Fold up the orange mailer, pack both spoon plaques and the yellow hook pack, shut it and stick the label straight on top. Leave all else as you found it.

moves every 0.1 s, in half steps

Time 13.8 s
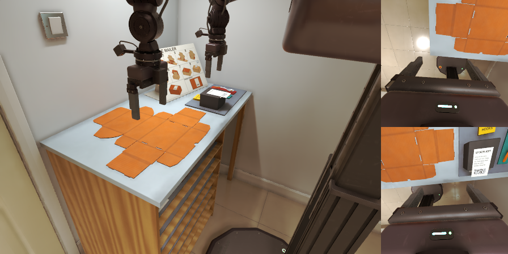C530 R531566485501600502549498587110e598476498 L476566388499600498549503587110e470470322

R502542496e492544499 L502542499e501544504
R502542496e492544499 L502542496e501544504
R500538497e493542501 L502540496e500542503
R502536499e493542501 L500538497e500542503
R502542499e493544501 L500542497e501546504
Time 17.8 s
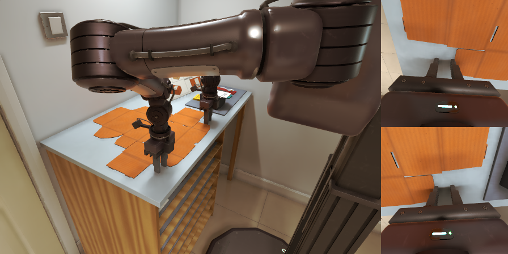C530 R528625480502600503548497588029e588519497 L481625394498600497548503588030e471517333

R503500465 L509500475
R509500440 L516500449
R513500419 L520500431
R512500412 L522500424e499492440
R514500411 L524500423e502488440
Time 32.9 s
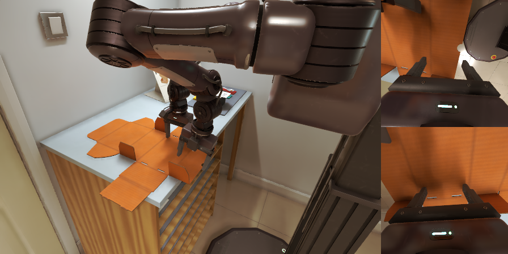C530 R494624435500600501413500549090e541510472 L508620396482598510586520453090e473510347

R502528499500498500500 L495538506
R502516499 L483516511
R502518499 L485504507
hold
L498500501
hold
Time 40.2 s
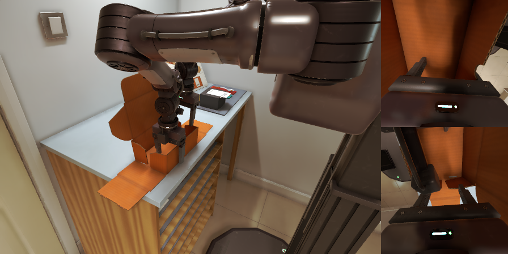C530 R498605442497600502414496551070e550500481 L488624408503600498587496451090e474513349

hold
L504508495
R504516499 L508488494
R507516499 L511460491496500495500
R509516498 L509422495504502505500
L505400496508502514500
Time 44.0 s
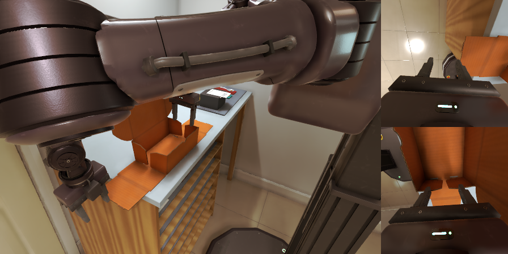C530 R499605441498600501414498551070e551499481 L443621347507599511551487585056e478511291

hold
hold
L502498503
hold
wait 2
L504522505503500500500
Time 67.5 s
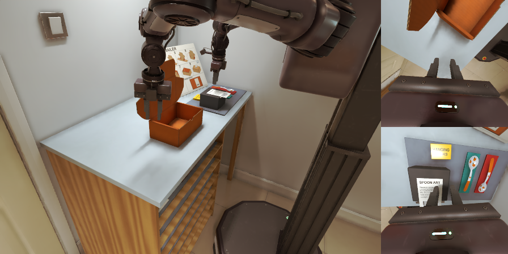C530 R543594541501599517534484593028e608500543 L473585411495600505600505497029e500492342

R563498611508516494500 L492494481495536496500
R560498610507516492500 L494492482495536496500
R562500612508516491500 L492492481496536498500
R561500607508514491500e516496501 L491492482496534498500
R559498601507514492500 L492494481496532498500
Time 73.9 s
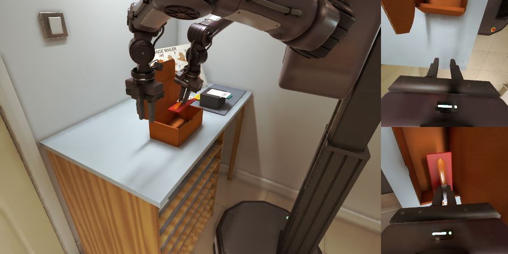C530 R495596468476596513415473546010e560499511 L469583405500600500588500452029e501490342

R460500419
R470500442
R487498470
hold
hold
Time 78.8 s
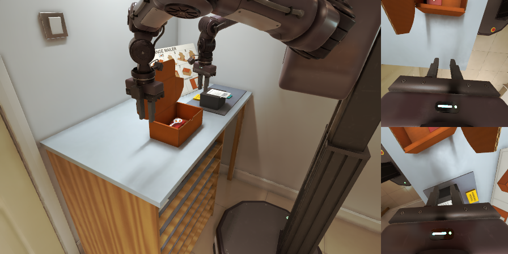C530 R523594509499600500434500575028e588500536 L470583405500600500588500452029e501490342

R557500590500558500500e566502530
R558500587502558499500e565506525
R559500586502558499500e563506519 L503500500
R558498587500558500500
R555498587500558500500
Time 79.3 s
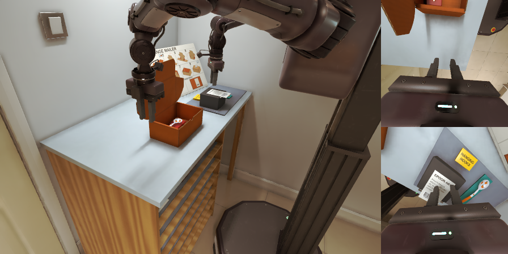C530 R539594534500600500484500599028e608501543 L470583405500600500588500452029e501489342

R555498587500558500500
R556500585500558500500
R555498584500558500500
R551498579502554499500e531498501 L503498500
R542498564502544499500
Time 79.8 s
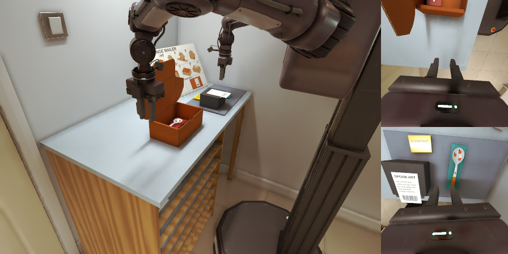C530 R554594557500600500538500592028e623503544 L470583405500600500588500452029e501489343

R530498545500532500500
R518498524500518500500 L500500497
hold
hold
R500498497
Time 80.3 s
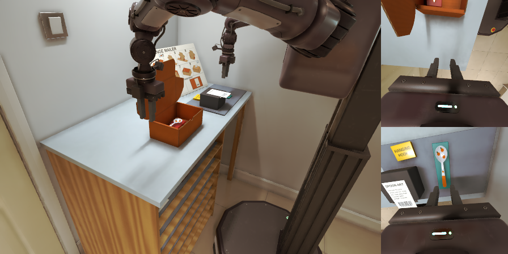C530 R558594564500600500552500585028e626503544 L470583406500600500588500452029e501489343

hold
hold
R500498497 L502498496
R499498496
hold
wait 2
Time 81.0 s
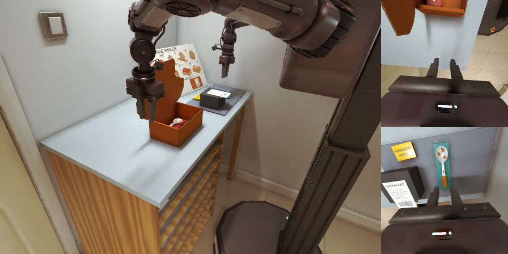C530 R557594563500600500552500585028e625503544 L470583405500600500588500452029e501489342

R498520501
R494544502
R491566505500498500500 L500500497
R488578507
R489576506
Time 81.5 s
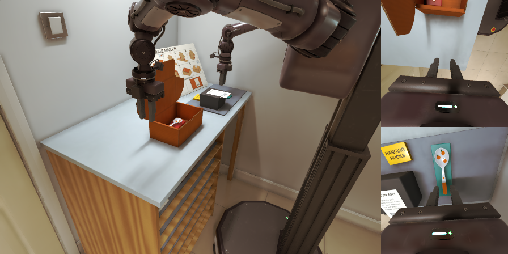C530 R555608565500600500551500586028e619507544 L470583405500600500588500452029e501489342

R494564502
R498550501
R502536499e478514497
R500520497e485506497
Re489502499
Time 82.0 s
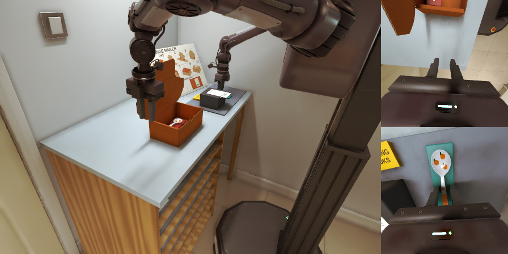C530 R554621566500600500551500586028e614512544 L470583405500600500588500452029e501489342

R503498498
hold
R502498499500500500472
R502498499
hold
hold
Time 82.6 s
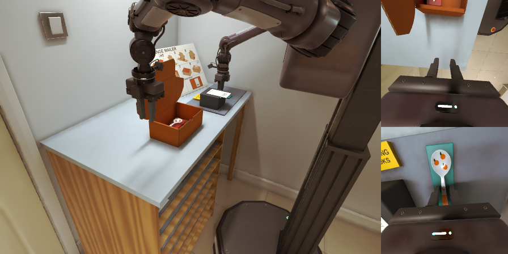C530 R554621566500600500551500586024e614512544 L470583405500600500588500452029e501489342

hold
hold
hold
hold
R502470499
R502440499
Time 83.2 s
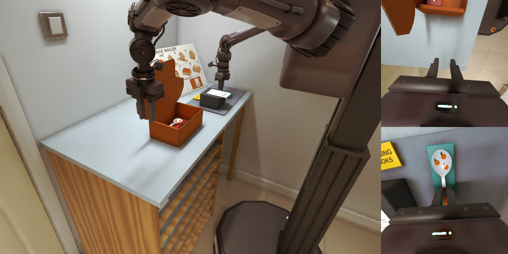C530 R554617566500600500551500586011e615511544 L470583405500600500588500452029e501489342

R499408496
R497392487500494500500
R482406454502478499500
R465434419502460499500e480472498
R455466403500446500500e462478497
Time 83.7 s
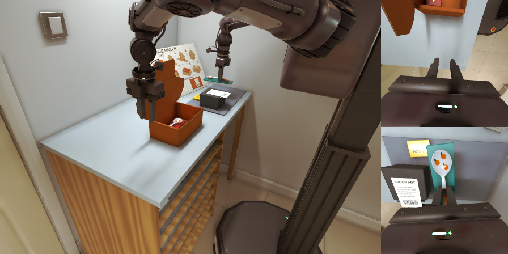C530 R549595554499600501532499595011e619503544 L470583405500600500588500452029e501489342

R457486402499440498500
R462498408499438498500
R467500419500436500500
R469498425498436501500
R468498426498438501500
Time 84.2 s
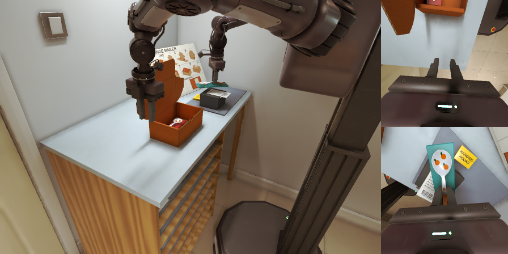C530 R538594531500600500472500596011e608501543 L470583405500600500588500452029e501489342

R468498426500438500500e446486486
R468498426500438500500
R467496425500438500500
R467498422498440501500
R462500413498446501500
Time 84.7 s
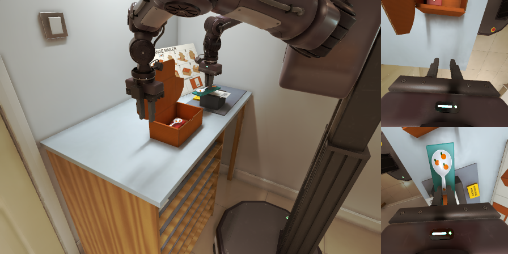C530 R528594510500600500424500564011e593498538 L470583405500600500588500452029e501489342

R455500403500452500500
R448500394501468502500e409500444
R444502389500486503500e412500436
R443502387498496501500e411502425
R444502389e414494412 Le496502505
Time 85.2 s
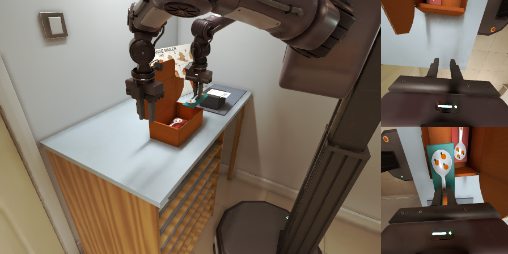C530 R512595480500600499412501547011e570499523 L469583405500600500588500452029e501489342

R442500390e422496406
R447504397e436514411
R458500414e450512420
R472500438e466508437
R487498470e483506465
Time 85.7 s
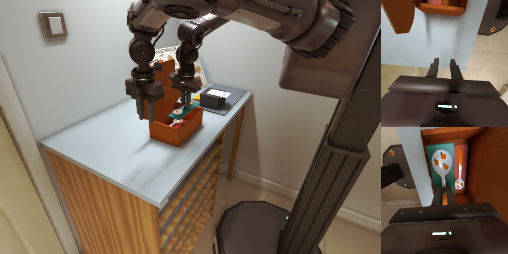C530 R500596457500600500412500548011e555499501 L469583405500600500588500452029e501490342

R498498494e494508489
hold
hold
hold
hold
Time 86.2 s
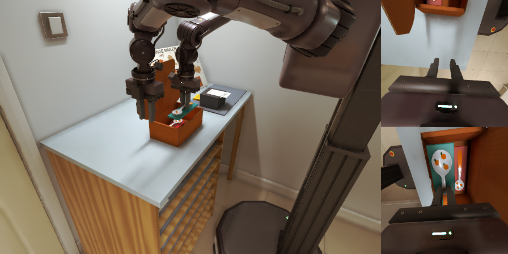C530 R500596457500600499412500548011e554500501 L470583405500600500588500452029e501489342

hold
R504498502
hold
R504498502
hold
hold
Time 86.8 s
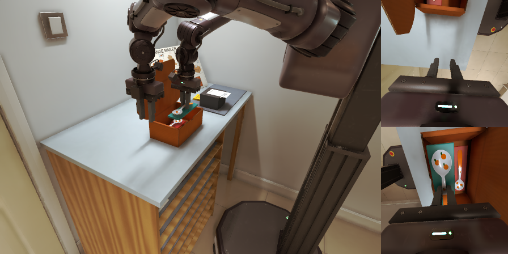C530 R500596457500600499412500548011e554500501 L470583405500600500588500452029e501489342

R504520499
R504546499
R503570500
R502582503
R503578500501500502500
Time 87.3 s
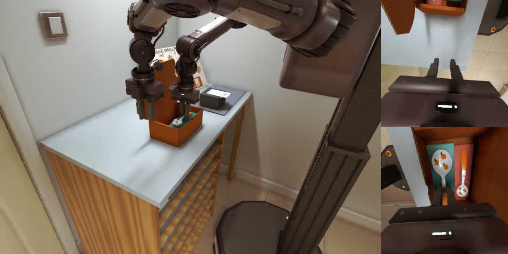C530 R500610457500600499412500548011e553508498 L470583405500600500588500452029e501489342

R503564500
R504544502
R506528501
R503512500e497504490
hold
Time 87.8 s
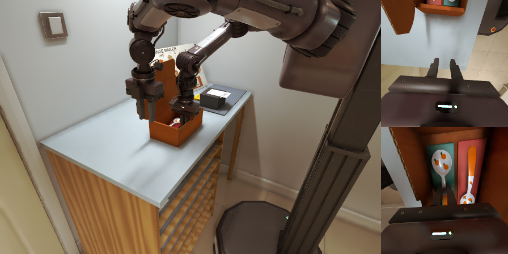C530 R500622457500600500412500548011e552515495 L470583405500600500588500452029e501489342

R501498502
hold
R503498500500500500513
hold
hold
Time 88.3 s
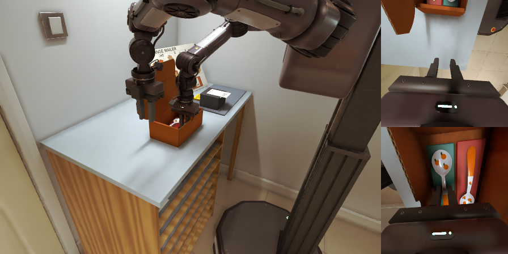C530 R500622457500600500412500548022e552515495 L470583405500600500588500452029e501489342

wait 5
R504500502
hold
R504498502
hold
hold
R503474500500500500540
R502444503500500500540
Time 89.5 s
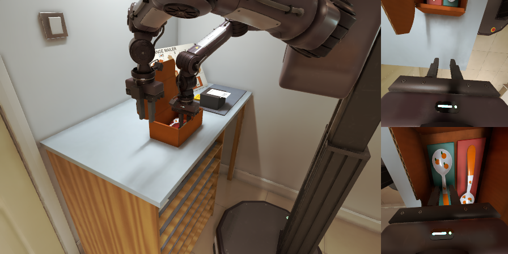C530 R500620457500600500412500548024e552514496 L470583405500600500588500452029e501489342

R497416512500500500540
R492404526500500500540
R495408552500502500540
R505426578499506498540e527450548
R530456593499510498528
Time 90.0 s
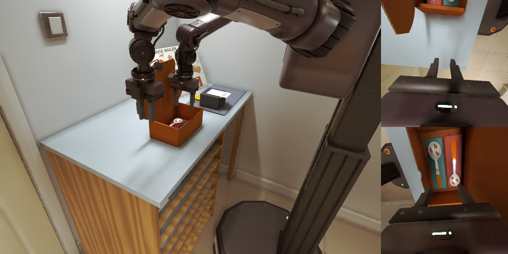C530 R499597468500600500413500549073e557500506 L470583405501600500588500452029e501489342

R554482602500512500500
R565494604500514500500
R567494605500516500500
R561494605500524500500e569492563
R553496603500534500500e565494551
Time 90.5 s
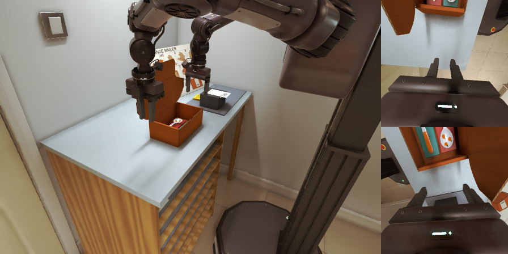C530 R515594496499600500422500563092e576496528 L470583405500600500588500452029e501489342

R539498596502546499500
R525498587500556500500
R516498579500558500500
R511500575500558500500
R511500573500560500500
